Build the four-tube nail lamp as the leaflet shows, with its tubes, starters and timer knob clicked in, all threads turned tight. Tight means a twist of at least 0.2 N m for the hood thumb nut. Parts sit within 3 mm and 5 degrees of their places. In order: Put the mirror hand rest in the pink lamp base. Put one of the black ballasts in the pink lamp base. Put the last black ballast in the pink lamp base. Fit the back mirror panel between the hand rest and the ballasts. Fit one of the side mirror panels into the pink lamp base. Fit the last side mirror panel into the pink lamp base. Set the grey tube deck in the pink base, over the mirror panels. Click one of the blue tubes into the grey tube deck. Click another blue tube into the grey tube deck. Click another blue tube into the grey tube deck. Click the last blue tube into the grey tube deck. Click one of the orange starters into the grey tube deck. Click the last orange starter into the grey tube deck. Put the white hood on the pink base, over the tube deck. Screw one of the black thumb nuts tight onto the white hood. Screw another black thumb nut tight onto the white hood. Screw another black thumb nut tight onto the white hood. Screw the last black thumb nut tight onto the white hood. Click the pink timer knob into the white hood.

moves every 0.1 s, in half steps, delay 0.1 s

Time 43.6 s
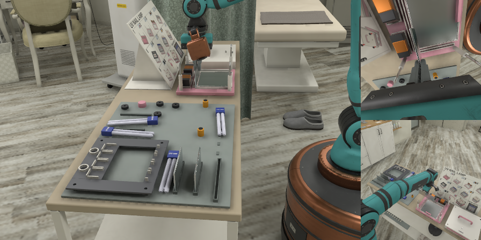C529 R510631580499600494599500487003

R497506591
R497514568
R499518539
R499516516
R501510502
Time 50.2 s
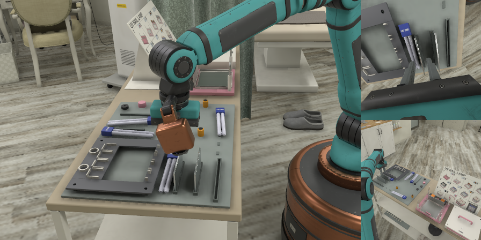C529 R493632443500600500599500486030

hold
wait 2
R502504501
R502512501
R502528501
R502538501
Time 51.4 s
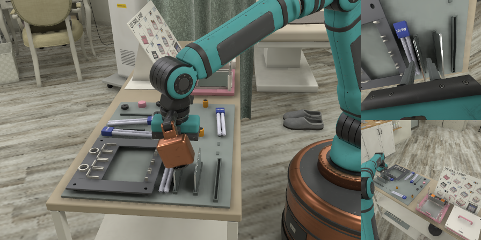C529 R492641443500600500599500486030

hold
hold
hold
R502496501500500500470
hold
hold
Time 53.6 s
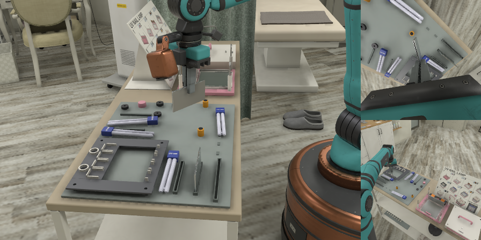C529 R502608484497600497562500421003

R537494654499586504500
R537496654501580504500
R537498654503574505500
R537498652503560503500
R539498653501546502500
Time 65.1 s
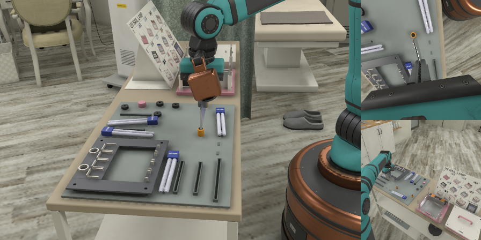C529 R511619483500600499599500486003

R525498659502512499500
R525498659500522500500
R525498659500536500500
R525498659499546502500
R523498659499556502500
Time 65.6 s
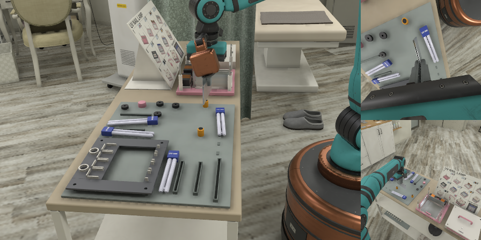C529 R516619518500600498596500471003

R523498659499562502500
R523498659499566502500
R523500660499568502500
R523498660499570502500
R523498660499570502500
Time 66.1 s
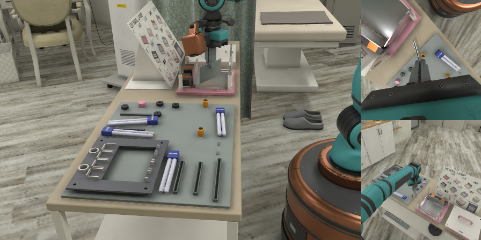C529 R521619554497600497570499429003

R525498659501570502500
R524498661501570504500
R523498660501568504500
R523500660501564502500
R522506656501558502500
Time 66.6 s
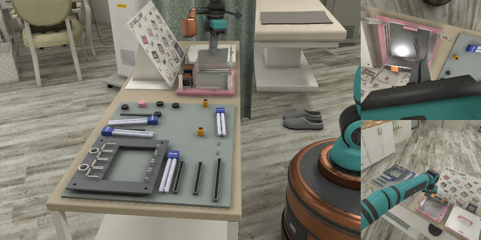C529 R526619589493600497524499403003

R521516645504552501500
R518536620504542501500
R512556589504532501500
R507568554502520501500
R504562530
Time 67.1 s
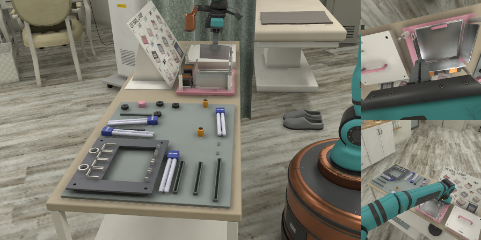C529 R529626617492600500489499401003

R503548511502504501500
R501532502
hold
hold
hold
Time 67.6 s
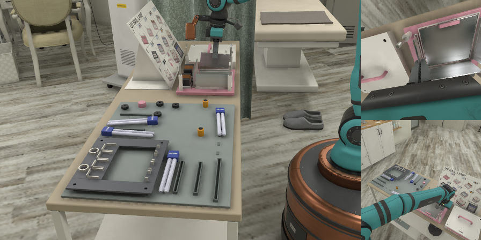C529 R529635619492600501486500401003

R502498501
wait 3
R502502499
R502506499
R502510499
R502510499
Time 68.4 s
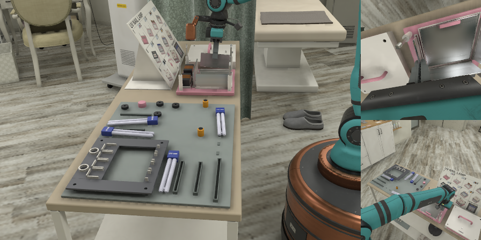C529 R530635619492600501486500401003

R504510499499500498500
R504510499499500496500
R502510501498500491500
R498508499499500489500
R498508501499500489500
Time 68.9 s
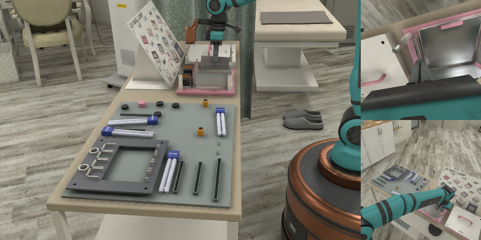C529 R530638619494600501486500401003

R498508499498500491500
hold
hold
R502498499
hold
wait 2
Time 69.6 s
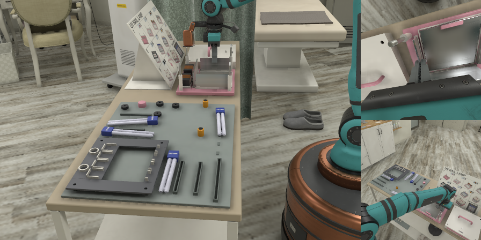C529 R529640619500600500487500401003

R502498501
hold
R502498501501500502540
R502498501501500502540
R502498499499500502540
R501498498500500500540
R501498498500500500540
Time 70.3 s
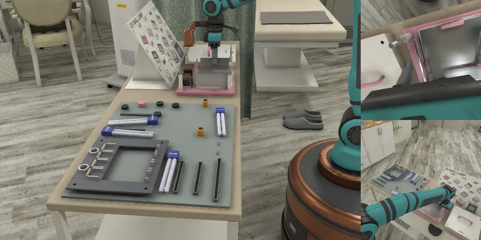C529 R529640620499600500486500401053

R502498501500500500532
R502498501500500500500
hold
hold
hold
R502484499
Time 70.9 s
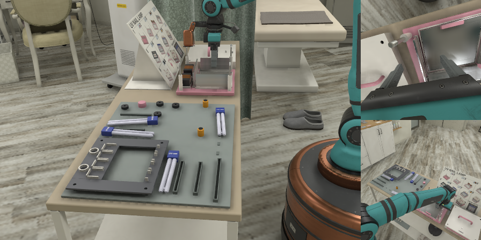C529 R529640620499600500486500401096

R501468496
R496448486500502500500
R484440470500506500500
R464450438500512500500
R445468403500520500500
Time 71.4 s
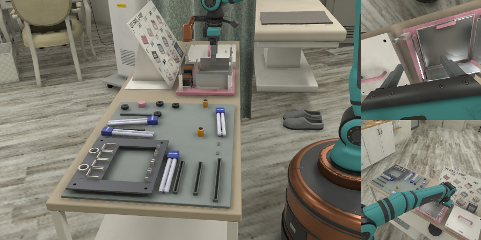C529 R528632618499600500485500401096

R430486376500526500500
R422494365500532500500
R421498363499534502500
R421498361498538501500
R421498361498540501500
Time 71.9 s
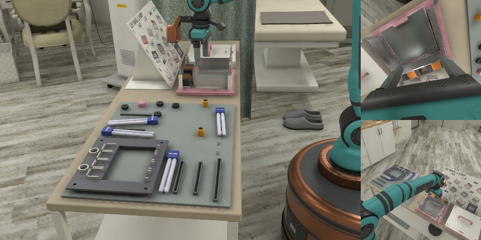C529 R513629592500600501465501406096

R419498360498542501500
R419498360498542501500
R421498361498544499500
R421498363498546499500
R421498363498546499500
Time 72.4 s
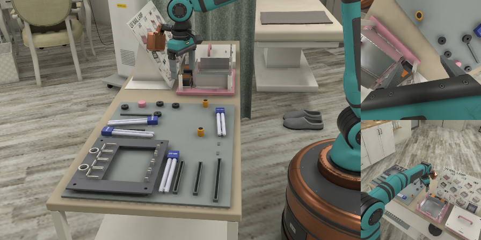C529 R495628561500600501437500422096

R419498362498546501500
R421498361499546502500
R421498361499546502500
R421498361498546501500
R421498363498546501500
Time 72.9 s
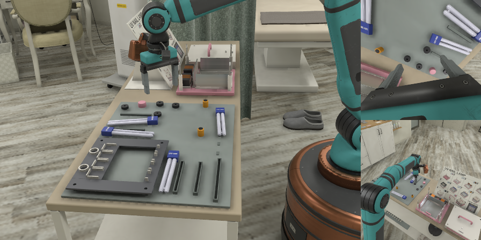C529 R477629529500600501414501450096

R420498365498544499500
R421496363498542499500
R421496363498540501500
R421496363498540501500
R423498363498538501500
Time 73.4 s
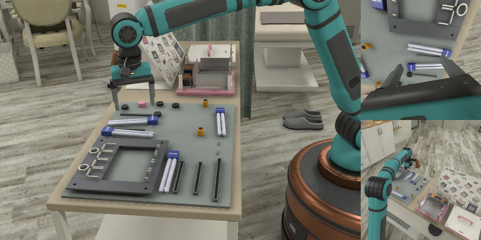C529 R458628498500600501402500482096

R424502368498534499500
R428506373498530499500
R438518391500524500500
R449532410499520502500
R465544440499512502500
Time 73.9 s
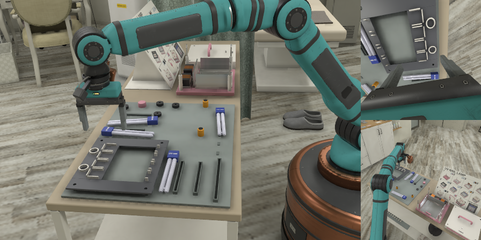C529 R441630469500600501400500508096

R479546465498508501500
R492538485
R500526494
R502512499
hold
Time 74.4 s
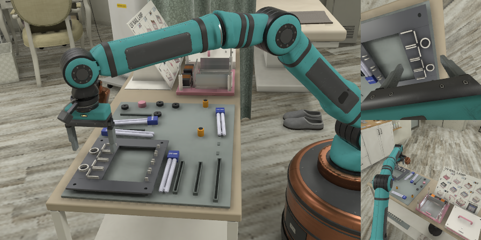C529 R436640460500600500401500515096

hold
hold
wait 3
R503494503
hold
hold
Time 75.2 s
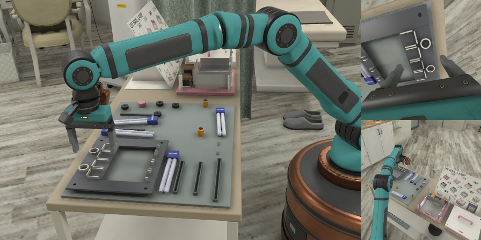C529 R436640460500600500401500515096

hold
hold
R502504501
R502512501
R502528501
R502536501
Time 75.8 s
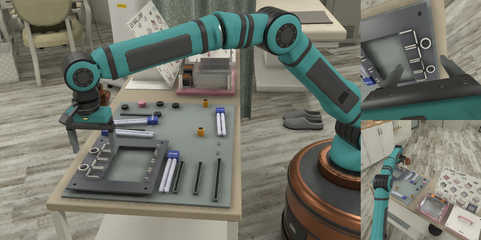C529 R436642460500600500401500515096

R502540501
R502534501
R502524501
R504514501
hold
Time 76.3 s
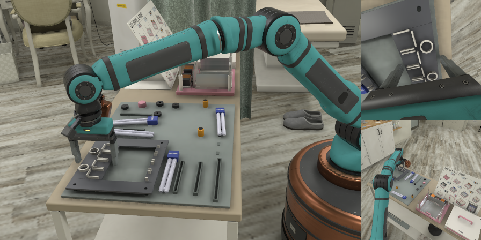C529 R436650460500600500401500515096

hold
R502496499
hold
hold
R502496501500500500460
R502496501500500500460
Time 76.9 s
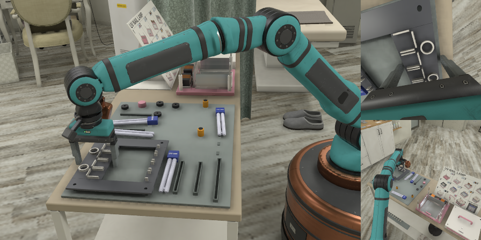C529 R436651460500600500401500515096

R502496501500500500460
R502496501500500500490
R502496501500500500490
R502496501500500500490
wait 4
R504484501
R505466504
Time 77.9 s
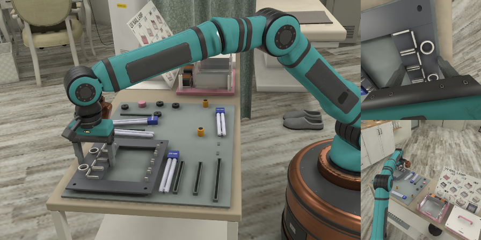C529 R436651460500600500401500515080

R511432513
R517406528
R530388556
R541386582
R552398609
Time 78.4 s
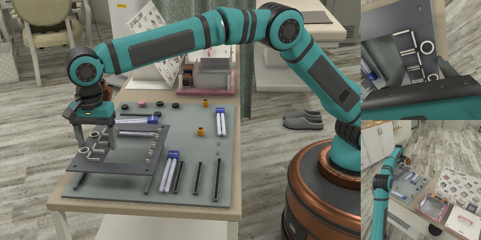C529 R438637465500600500401500515080

R560414623
R566436633
R568450638
R570466641
R571478643
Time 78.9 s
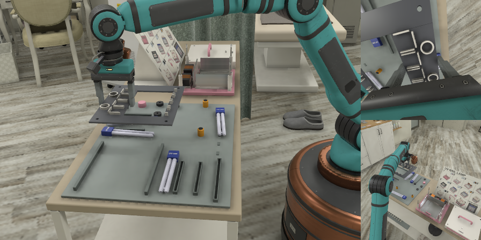C529 R451619492499600499401500515080

R571488645
R573492646
R571494645502498499500
R571496645
R571496645
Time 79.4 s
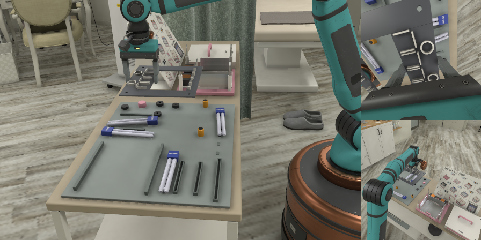C529 R466617524500600499401500514080

R571496645
R573496646
R573496646
R571498645
R571496645
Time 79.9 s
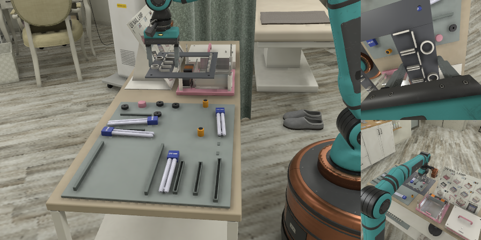C529 R482617557500600500401500514080

R567496642
R565496635
R559498621
R551500606
R540506584
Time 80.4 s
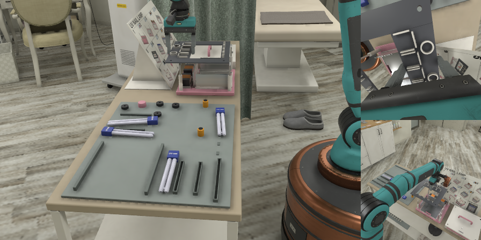C529 R497617588500600500401500514080

R532512563
R519516537
R508516517500500500500
R503510503
hold
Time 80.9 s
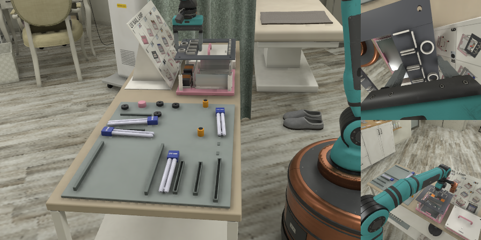C529 R503620601500600500401500514080

hold
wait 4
R501498498
hold
hold
hold
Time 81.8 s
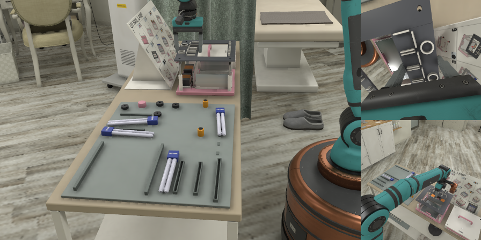C529 R503621601500600500401500514080

hold
R504498501
R502500501
R502504501
R502508501
R502510501
R502510501
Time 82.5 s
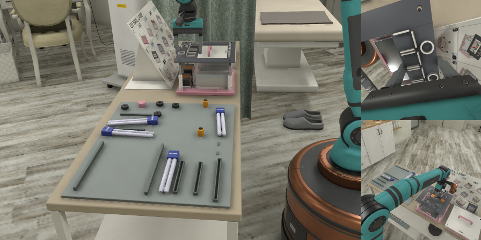C529 R503623601500600500401500514080

R502508499
R502508499
R502510499
R502510501
R504510501
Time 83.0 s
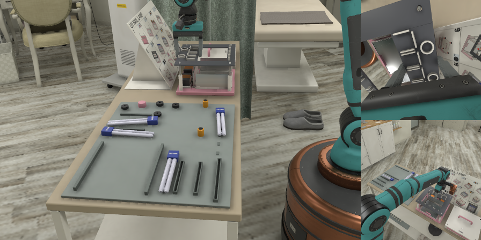C529 R503626601500600500401500514080

R504510501
R502510501
R502510501
R502510501
R502510499
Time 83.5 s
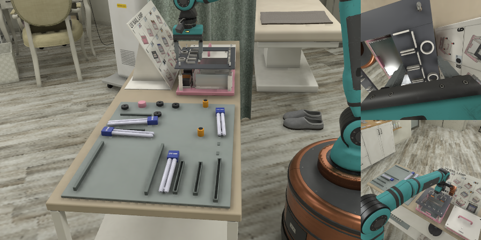C529 R503629601500600500401500514080

R502510499
R502510499
R502510501
R502510501
R502510501
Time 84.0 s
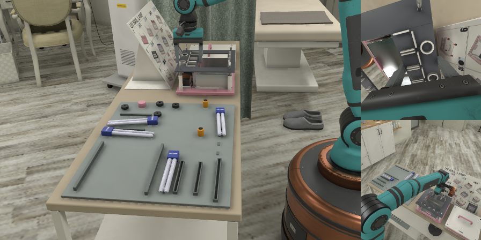C529 R503632601500600500401500514080

R502510501
R502510501
R502510501
R502508499
R502508499
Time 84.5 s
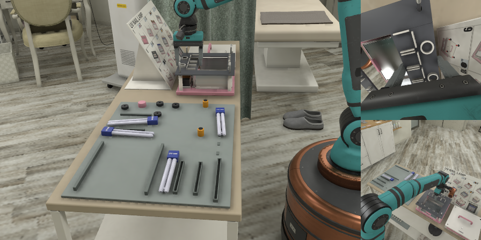C529 R503635601500600500401500514080

hold
R502502501
hold
hold
R502500501500500500510
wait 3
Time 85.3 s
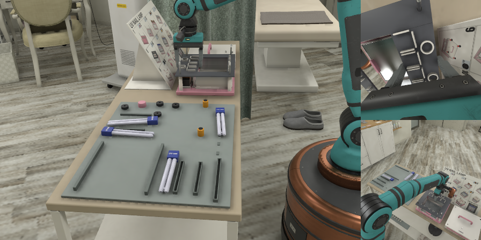C529 R503636601500600500401500514080

hold
hold
hold
hold
R502482499
R502466499
